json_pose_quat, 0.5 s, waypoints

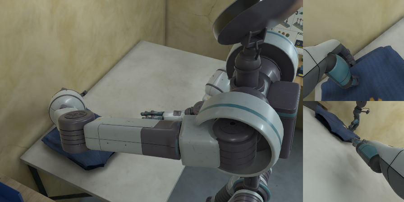R 418 -256 799, 44 2 -90, 86 26 43, 35, tips 72 128 91, 38 177 120, 6 189 126. L 868 -26 862, -7 1 -100, -99 15 7, 37, tips 21 -29 153, 30 -87 154, 6 -87 155. Base. Camera -29 789 1989, 33 -68 -66, -90 -43 -1
{"right": {"position": [0.418, -0.256, 0.799], "rotation": [0.173, 0.591, 0.774, 0.146], "gripper": 0.035, "thumb": [0.072, 0.128, 0.091], "index": [0.038, 0.177, 0.120], "middle": [0.006, 0.189, 0.126]}, "left": {"position": [0.868, -0.026, 0.862], "rotation": [0.023, 0.650, -0.759, -0.025], "gripper": 0.037, "thumb": [0.021, -0.029, 0.153], "index": [0.030, -0.087, 0.154], "middle": [0.006, -0.087, 0.155]}, "base": [0.000, 0.000, 0.000]}

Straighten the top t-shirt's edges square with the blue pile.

{"right": {"index": [0.038, 0.177, 0.119]}, "left": {"position": [0.868, -0.025, 0.860], "rotation": [0.022, 0.650, -0.759, -0.024], "gripper": 0.030, "thumb": [0.021, -0.034, 0.153], "index": [0.030, -0.083, 0.154], "middle": [0.006, -0.082, 0.155]}}
